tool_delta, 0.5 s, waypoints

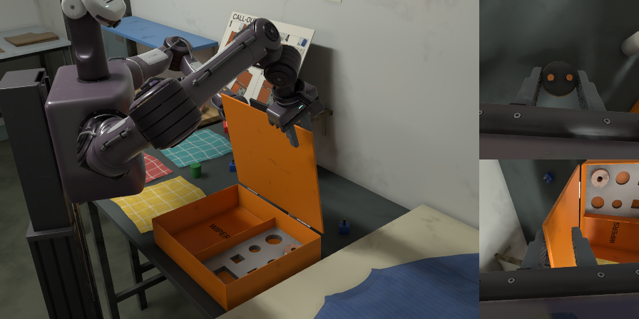R 111 507 1104, 20 91 36, -75 38 -54, 32. L 84 816 1418, 54 82 -19, -34 0 -94, 43. Base. Camera 1646, -2 45 89, 100 6 0

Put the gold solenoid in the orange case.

R498487503 L452486427489500516496 B500500500
